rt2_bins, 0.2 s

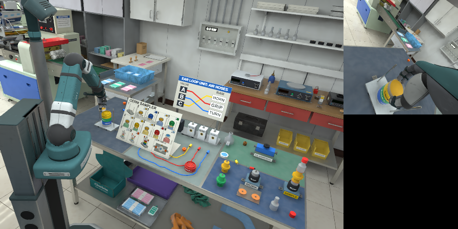R 112 598 1018, 0 0 -100, 11 99 0, 46, tips 15 16 124, 24 77 125, 7 77 125. Base. Camera 456 -902 1786, 10 88 -47, 99 -6 9

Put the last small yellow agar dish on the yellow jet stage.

0 138 141 116 128 129 125 173 128 128 128 128 128 128 128 128 128 128 128 128
